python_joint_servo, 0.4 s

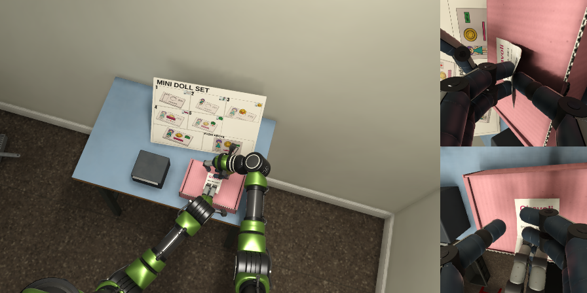R joints -9 36 53 59 -80 95, 676 17 928, 2 34 -94, -3 -94 -34, 15, tips 0 -17 145, 12 15 146, -12 15 147. L joints -28 10 88 -5 -87 25, 612 7 892, 79 -4 -61, -61 3 -79, 0, tips 0 6 145, 12 -7 146, -12 -6 147. Torso joints 696. Base. Camera 133 -53 2477, 38 4 -92, 26 -96 6
right.servo_j([-0.162, 0.634, 0.923, 1.038, -1.389, 1.654])
right.gripper.move(0.015)
right.move_thumb(0.000, -0.017, 0.145)
right.move_index(0.012, 0.015, 0.146)
right.move_middle(-0.012, 0.015, 0.147)
left.servo_j([-0.481, 0.175, 1.535, -0.091, -1.514, 0.428])
left.gripper.move(0.000)
left.move_thumb(0.000, 0.006, 0.145)
left.move_index(0.012, -0.007, 0.146)
left.move_middle(-0.012, -0.006, 0.147)
torso.move(0.696)
base.move(0.000, 0.000, 0.000)

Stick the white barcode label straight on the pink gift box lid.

right.servo_j([-0.162, 0.636, 0.822, 1.056, -1.346, 1.565])
right.move_middle(-0.012, 0.016, 0.147)
left.servo_j([-0.469, 0.212, 1.505, -0.059, -1.589, 0.415])
left.move_thumb(0.000, -0.001, 0.142)
left.move_index(0.012, 0.000, 0.143)
left.move_middle(-0.012, 0.003, 0.143)
